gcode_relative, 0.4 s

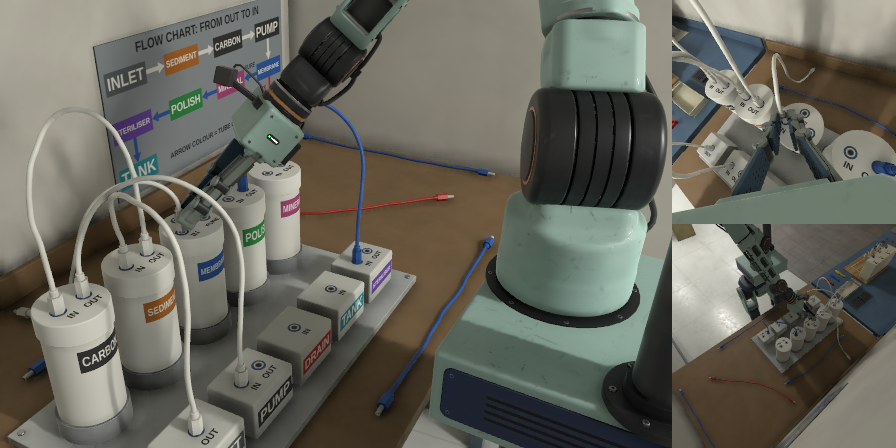R 512 4 211, 49 49 -72, 71 -70 0, 14. Base. Camera -51 606 626, 43 -77 -48, -87 -50 1

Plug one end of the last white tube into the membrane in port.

G91 G1 X-0.1 Y-0.1 Z-8.7 A-0.5 B1.0 C0.1 S0.3
